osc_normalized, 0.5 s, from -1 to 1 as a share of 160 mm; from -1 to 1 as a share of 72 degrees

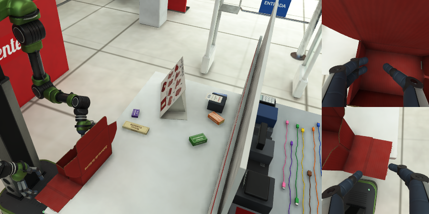R 386 -249 93, 48 15 -86, 22 -97 -5, 70, tips 0 -38 146, 12 37 147, -12 61 147. L 495 86 118, 48 1 -88, -4 -100 -3, 33, tips 0 26 145, 12 -24 146, -12 -25 146. Base. Camera 1169 -736 1261, -26 72 -65, 92 38 6

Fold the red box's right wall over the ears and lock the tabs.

[-0.062, -0.181, -0.309, 0.021, -0.142, -0.002, 0.07, 0.000, 0.000, 0.000, 0.000, 0.000, 0.000, 0.000, -0.114, -0.001, 0.053, -0.082, -0.501, 0.031, 0.051, 0.010, 0.46, 0.000, 0.000, 0.000, 0.000, 0.000, 0.000, 0.000, 0.000, 0.000, 0.000, 0.000, 0.000]
